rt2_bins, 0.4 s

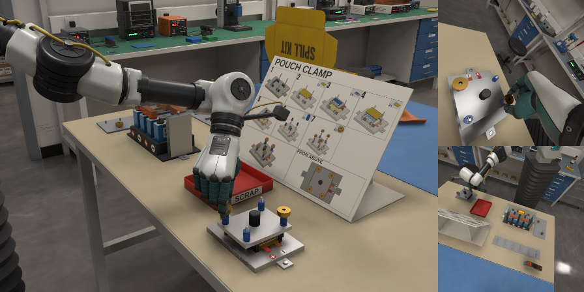R 131 -763 76, 0 0 -100, -99 -15 0, 11, tips 12 28 125, 17 63 126, 7 45 69, -10 41 62, -22 40 56. Base. Camera -525 -1067 514, 83 40 -40, 43 -90 -1

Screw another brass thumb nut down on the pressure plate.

0 128 128 128 128 128 128 210 127 116 130 126 140 130 128 128 128 128 128 128 128 128 128 128 128 128
